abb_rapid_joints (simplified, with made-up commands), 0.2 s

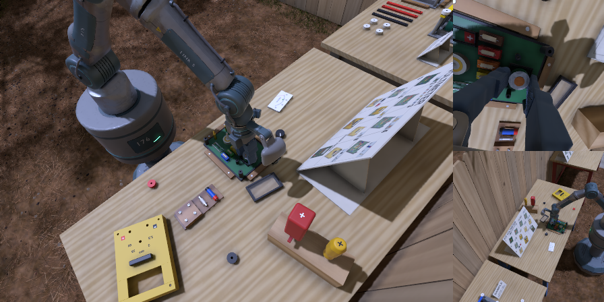R joints -22 36 102 -5 34 114, 580 216 36, 15 2 -99, 99 4 15, 35. Torso joints 100. Base. Camera 892 -25 697, -49 25 -84, 62 78 -13
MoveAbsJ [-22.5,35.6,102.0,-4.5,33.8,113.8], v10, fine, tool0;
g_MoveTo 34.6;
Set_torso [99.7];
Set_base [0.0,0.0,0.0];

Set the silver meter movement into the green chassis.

MoveAbsJ [-22.5,36.2,102.2,-4.7,33.0,113.9], v40, fine, tool0;
g_MoveTo 25.4;
